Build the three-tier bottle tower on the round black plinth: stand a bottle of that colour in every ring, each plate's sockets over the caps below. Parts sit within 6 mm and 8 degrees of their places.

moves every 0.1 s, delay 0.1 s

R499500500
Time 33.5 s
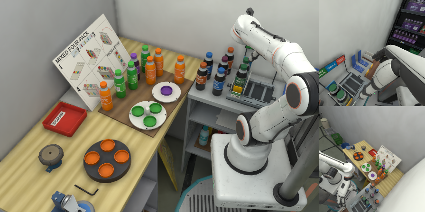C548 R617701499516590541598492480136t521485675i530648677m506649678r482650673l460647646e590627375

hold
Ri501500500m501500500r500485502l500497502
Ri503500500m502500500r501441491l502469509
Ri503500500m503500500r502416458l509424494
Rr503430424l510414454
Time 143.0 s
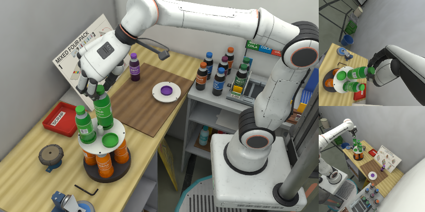C548 R454667414475594523427497431021t522546676i534589677m509588678r486561580l469559572e593619411

R501540502
R502530501
R502521501
R501515501
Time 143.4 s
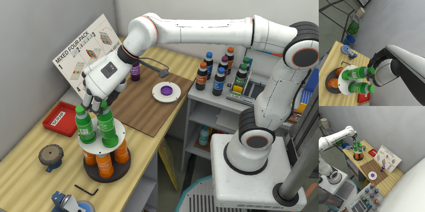C548 R454682414474594522428497431021t522546676i534589677m509588678r486561580l469559572e593619411

R501509501
R501505500
hold
hold
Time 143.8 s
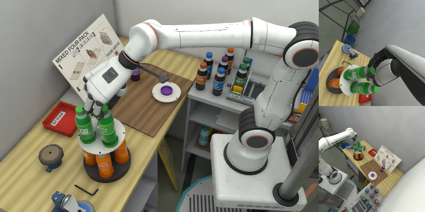C548 R454685414474594522428497431021t522546676i534589677m509588678r486561580l469559572e593619411

hold
Rt500523492
R501499501
R501499502
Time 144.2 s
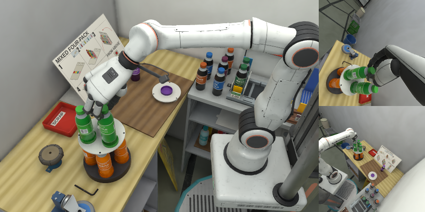C548 R454685414474594522428497431021t521546676i534589677m509588678r486561580l469559572e593619411

hold
hold
hold
R501503501
R501508501499500500500
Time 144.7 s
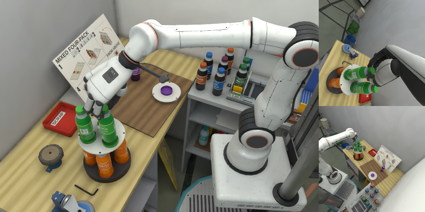C548 R454685415474594522428497431021t521546676i534589677m509588678r486561580l469559572e593619411

R501511501
R501511501
R501509501
R501508501t501518495i498491497m500490496
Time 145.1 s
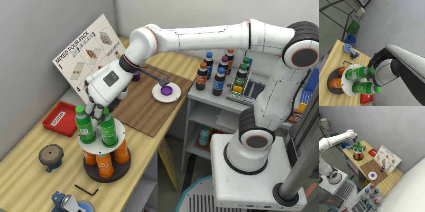C548 R454690415474594521428496431021t521546676i534589677m509588678r486561580l469559572e592619411

Rt500506499i499497499m500497499
Rt500499500i500501500m500501500
R500502500t500499500i500502500m500501500
Rt500499500i500502500m500502500
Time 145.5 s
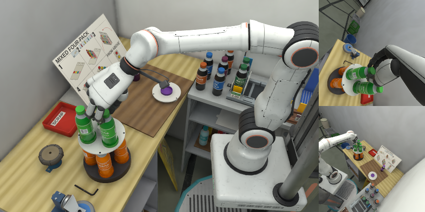C548 R454691415474594521428496431024t521544676i534590677m509589678r486561580l469559572e592619411

Rt500498500i500502500m500502500
Rt500495500i500505500m500507500r500499502l500499502
Rt501493500i500505500r500500505
Rt501495500r500498505l501497507
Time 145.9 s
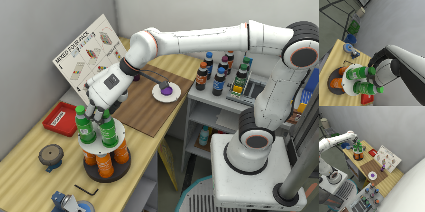C548 R454692415474594521428496431033t521540676i534594677m509594678r486560581l469559573e592619411

Rr500497509l501499504
Ri500500501l501498508
Rr500499507
Rr500500503l501498504
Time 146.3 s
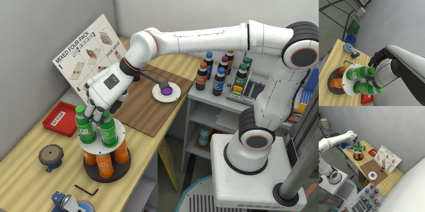C548 R454692415474594521428496431039t521537676i534596678m509597678r486557590l469556581e592619411

Rr500500503l500500502
hold
R501498501t500497501i500503500m500503500
R501493501t500491501i500509500m500509500
R501485500t500486500i500514500m500514500
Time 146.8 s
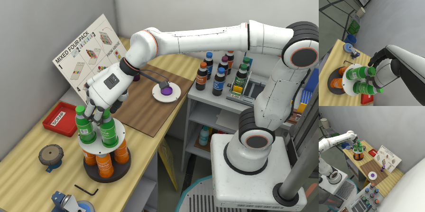C548 R454691415474594521428496431045t521533677i534600678m509600678r486557594l469556584e592619411

R501473501t500483500i500517500m500516500
R502463503t500487500m500512500
R506458512
R510459523499501499500
